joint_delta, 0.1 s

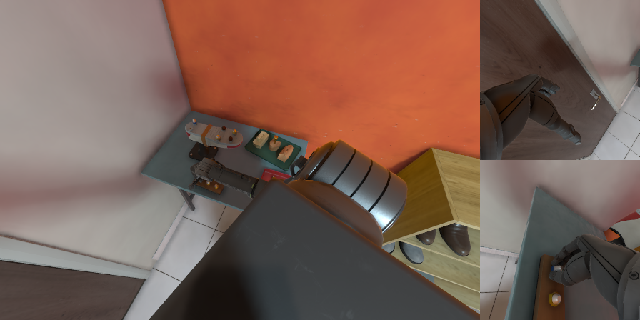R joints 8 19 -17 79 4 -48 29, 517 -255 789, 0 0 -100, 99 -16 0, 9, tips 13 25 104, 20 45 105, 5 48 105, -8 34 48, -18 34 44. L joints 16 147 -2 75 150 -81 -10, 367 435 1552, 0 0 -100, -100 0 0, 81, tips 13 10 103, 18 -89 104, 3 -89 105, -11 -90 102, -24 -88 86. Torso joints 862. Base. Head -50 54. Camera 99 -55 1523, 38 -45 -81, -76 -65 0

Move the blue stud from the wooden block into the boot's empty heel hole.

R500501500502501498500491t499508498i499498499m499495498r499501499l500501499 B500500500
